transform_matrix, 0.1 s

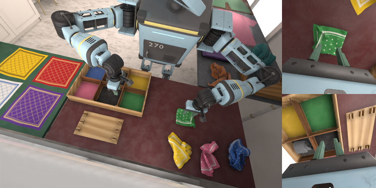R 426 -209 168, 0 1 -100, 100 -1 0, 30. L 414 248 71, 1 1 -100, 1 -100 -1, 47. Base. Camera 785 -43 793, -51 -4 -86, -22 97 9
right matrix: 0.010 1.000 0.002 0.426 1.000 -0.010 0.007 -0.209 0.007 0.002 -1.000 0.168; gripper: 0.030
left matrix: 1.000 0.011 0.005 0.414 0.011 -1.000 0.005 0.248 0.005 -0.005 -1.000 0.071; gripper: 0.047
base: 0.000 0.000 0.000

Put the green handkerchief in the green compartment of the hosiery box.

right matrix: 0.010 1.000 0.002 0.426 1.000 -0.010 0.008 -0.208 0.008 0.002 -1.000 0.168
left matrix: 1.000 0.011 0.004 0.413 0.011 -1.000 0.005 0.236 0.004 -0.005 -1.000 0.073
